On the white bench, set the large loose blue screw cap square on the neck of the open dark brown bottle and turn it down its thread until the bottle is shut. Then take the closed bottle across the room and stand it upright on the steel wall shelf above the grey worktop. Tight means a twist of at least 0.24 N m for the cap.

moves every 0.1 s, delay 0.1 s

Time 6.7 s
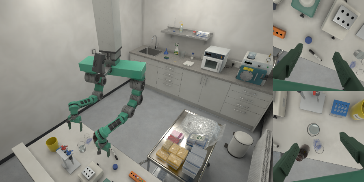C535 R357791503488596475403494523104e392759610 L434792438495600499406496533070e480749521

R538525520484516509500 L511527508501475499500
R537524520484516509500 L510526507500475499500
R534523519485515508500 L510524507500477500500
R533522517486514507500 L510523506501478500500
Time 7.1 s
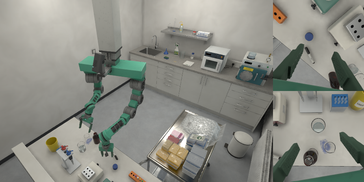C535 R373802513468586459412490547104e379756633 L439804441497600499400497497070e483755526

R534522518486514507500 L509523505501478499500
R534523519487513507500 L509525505501478499500
R535524520487513506500 L509527506500478499500
R537526521487514506500 L511530506500477499500
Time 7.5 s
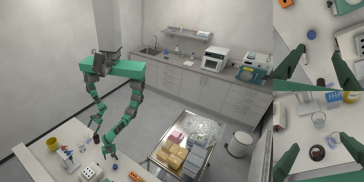C535 R387812521450572451424492565104e358758623 L442814444498600499407498464070e485760529

R536529521488513506500 L510530506501478499500
R536533520489512506500 L509530506501479499500
R529535516492509504500 L507527505500485500500
R519535510496506502500 L506524505500491500500
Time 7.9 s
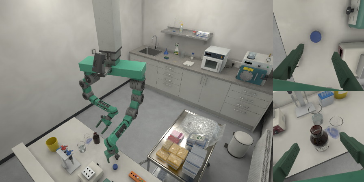C535 R402825530435556449437499578104e363766604 L446827446500600500422500437070e487764532

R507532503 L504520503500495500500
R498524497 L503515502
R494515496 L502509501
R496506498500501500500
